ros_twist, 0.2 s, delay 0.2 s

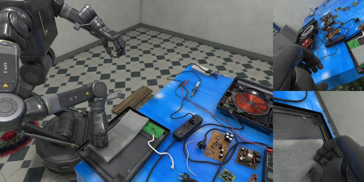R 338 -453 30, 0 -4 -100, 3 -100 4, 24, tips 15 28 125, 21 67 125, 4 67 125, -13 67 122, -28 69 110. L 403 -132 266, 21 -15 -97, -79 56 -26, 28, tips 15 -25 124, 21 -68 125, 4 -68 125, -12 -69 122, -28 -71 109. Camera 428 -914 667, 8 77 -63, 99 -10 0

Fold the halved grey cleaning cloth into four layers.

right_twist: {linear: {x: 0.006, y: -0.002, z: 0.024}, angular: {x: 0.14, y: -0.01, z: 0.02}}
right_gripper: {position: 0.012}
right_thumb: {thumb_x: 0.000, thumb_y: 0.012, thumb_z: 0.000}
right_index: {index_x: 0.000, index_y: -0.010, index_z: 0.000}
right_middle: {middle_x: 0.000, middle_y: -0.014, middle_z: 0.000}
right_ring: {ring_x: 0.000, ring_y: -0.018, ring_z: 0.000}
right_little: {little_x: 0.000, little_y: -0.018, little_z: 0.000}
left_twist: {linear: {x: 0.000, y: 0.000, z: 0.000}, angular: {x: 0.00, y: 0.00, z: 0.00}}
left_gripper: {position: 0.028}
left_thumb: {thumb_x: 0.000, thumb_y: 0.000, thumb_z: 0.000}
left_index: {index_x: 0.000, index_y: 0.000, index_z: 0.000}
left_middle: {middle_x: 0.000, middle_y: 0.000, middle_z: 0.000}
left_ring: {ring_x: 0.000, ring_y: 0.000, ring_z: 0.000}
left_little: {little_x: 0.000, little_y: 0.000, little_z: 0.000}
